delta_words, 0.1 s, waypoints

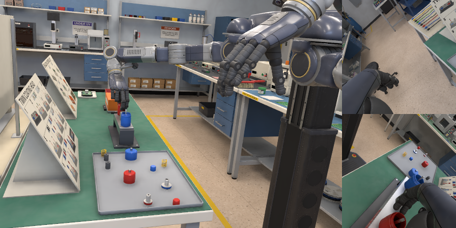R -191 334 1327, 1 100 -1, 44 -1 -90, 40, tips 15 20 124, 24 74 126, 6 74 126, -10 40 66, -22 39 59. L 155 87 552, 0 100 0, 96 0 27, 96, tips 15 12 123, 21 -106 124, 4 -106 125, -13 -107 122, -28 -104 102. Base. Camera 1314, 2 26 97, 100 -8 0

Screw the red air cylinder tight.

R left 1 down 1 tipaway 0 open 1t500500500i500500500m500500500r500500499l500500499 L right 0 tipaway 0 B501499500
